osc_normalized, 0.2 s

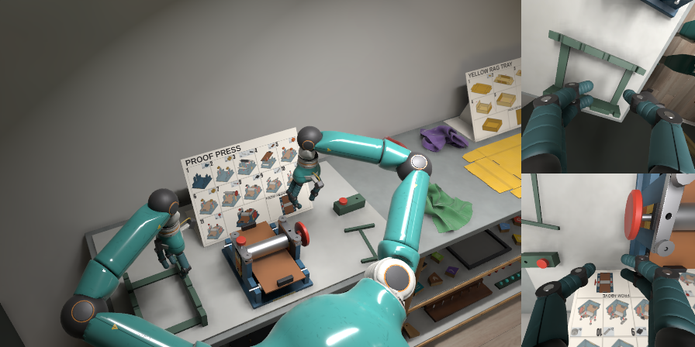R 483 -274 182, 1 0 -100, 9 100 0, 36, tips 0 -27 145, 12 26 147, -12 26 146. L 454 184 181, -1 -1 -100, -98 -20 1, 42, tips 0 30 146, 12 -29 146, -12 -29 146. Base. Camera -372 443 1177, 65 -42 -63, -54 -84 0

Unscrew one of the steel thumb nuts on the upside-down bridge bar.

[-0.039, 0.298, 0.049, -0.004, -0.002, -0.037, 0.44, 0.000, 0.000, 0.000, 0.000, 0.000, 0.000, 0.000, 0.000, 0.000, 0.000, 0.000, 0.000, 0.000, 0.000, 0.000, 0.33, 0.000, 0.000, 0.000, 0.000, 0.000, 0.000, 0.000, 0.000, 0.000, 0.000, 0.000, 0.000]
